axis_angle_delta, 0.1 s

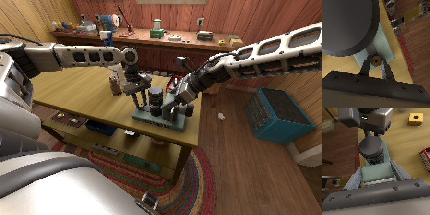R 417 164 1011, -11 67 -73, 99 16 0, 79. L 397 287 953, -10 -18 -98, -88 48 0, 28. Base. Head 27 45. Camera 112 37 1297, 63 32 -70, 45 -89 0

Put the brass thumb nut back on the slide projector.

right position: 0.0 0.0 0.0; rotation: 0.03 -0.10 0.99 0.1; gripper: 6.9
left position: 0.1 0.0 -0.1; rotation: 0.00 0.00 1.00 26.0; gripper: 4.3
base: 0.0 0.0 0.0
head: -0.1 -0.2
